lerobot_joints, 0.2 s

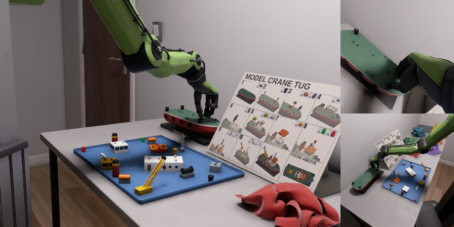R joints 26 17 61 -53 26, 614 -352 101, 1 0 -100, 88 -48 1, 15, tips 15 33 123, 24 63 125, 6 63 125, -10 40 66. Torso joints 871. Base. Camera -689 -659 397, 93 31 -22, 32 -95 2
{"j1.pos": 25.8, "j2.pos": 16.9, "j3.pos": 60.6, "j4.pos": -52.7, "j5.pos": 26.2, "grip.pos": 16, "thumb_x.pos": 14.7, "thumb_y.pos": 32.9, "thumb_z.pos": 123.3, "index_x.pos": 23.6, "index_y.pos": 63.1, "index_z.pos": 125.4, "middle_x.pos": 6.4, "middle_y.pos": 63.3, "middle_z.pos": 125.2, "ring_x.pos": -10.0, "ring_y.pos": 40.4, "ring_z.pos": 66.0, "t1.pos": 870.6, "forward.pos": 0.0, "left.pos": 0.0, "turn_left.pos": 0.0}

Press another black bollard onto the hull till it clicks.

{"j1.pos": 25.5, "j2.pos": 17.2, "j3.pos": 62.9, "j4.pos": -55.1, "j5.pos": 26.1, "grip.pos": 25, "thumb_x.pos": 14.7, "thumb_y.pos": 23.9, "thumb_z.pos": 126.3, "index_x.pos": 23.5, "index_y.pos": 63.4, "index_z.pos": 125.5, "middle_x.pos": 6.3, "middle_y.pos": 64.2, "middle_z.pos": 125.2, "ring_x.pos": -10.0, "ring_y.pos": 40.4, "ring_z.pos": 65.2, "t1.pos": 869.9, "forward.pos": 0.1, "left.pos": 0.0, "turn_left.pos": 0.0}
